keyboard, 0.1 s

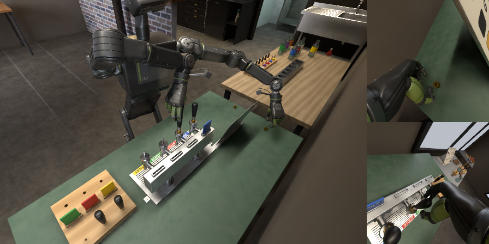R -1 523 595, 0 100 0, -31 0 -95, 36, tips 15 21 124, 24 72 125, 6 72 125, -10 40 65, -21 39 58. L 533 740 782, -1 100 -1, -7 1 100, 19, tips 17 -24 107, 17 -70 108, 6 -44 74, -10 -40 66, -21 -39 60. Base. Camera 1590, 2 69 73, 100 -3 0

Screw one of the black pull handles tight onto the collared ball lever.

R> q12 x9
